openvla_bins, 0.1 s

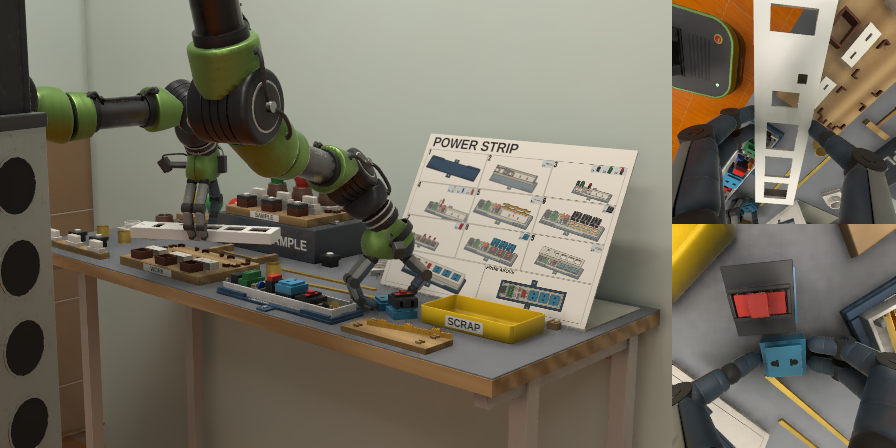R 86 140 1660, 0 98 18, -96 5 -27, 46, tips 0 -32 129, 12 31 130, -12 31 130. L -238 6 1799, 0 98 18, 25 -17 95, 51, tips 0 33 145, 12 -36 146, -12 -36 146. Base. Camera 444, 0 -98 -18

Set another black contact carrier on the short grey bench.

128 125 127 128 128 128 94 128 128 128 128 128 128 128 128 128 128 128 128 128 128 128 74 128 128 128 128 128 128 128 128 128 128 128 128
